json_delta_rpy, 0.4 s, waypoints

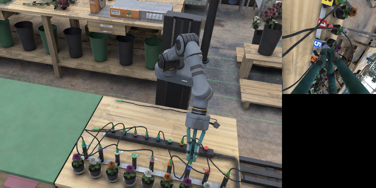R 702 267 956, 56 8 -83, 29 91 29, 14. Base. Camera 1415 286 1861, -73 -27 -63, -36 93 2

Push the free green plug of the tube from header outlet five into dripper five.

{"arm": {"position": {"x": -0.5, "y": -0.4, "z": -1.4}, "rotation": {"roll": 0.0, "pitch": 0.1, "yaw": -0.1}, "grip": 0.00}}
